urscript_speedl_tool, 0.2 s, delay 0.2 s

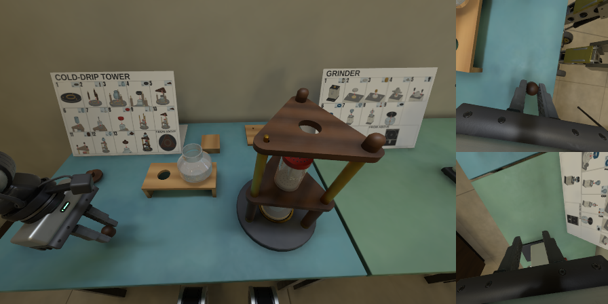R 482 148 319, 17 99 -1, 4 0 100, 38. L -260 378 132, 34 94 -1, -3 0 -100, 21. Base. Head 0 46. Camera 495, 0 72 69, 100 0 0

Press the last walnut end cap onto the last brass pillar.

speedl(in_tool([0.000, 0.000, 0.000, 0.00, 0.00, 0.00]), a=5) # right
rq_move(166) # right
speedl(in_tool([0.250, -0.073, -0.114, 0.00, 0.00, 0.00]), a=5) # left
rq_move(230) # left
set_base([0.000, 0.000, 0.00])
set_head([0.00, 0.00])
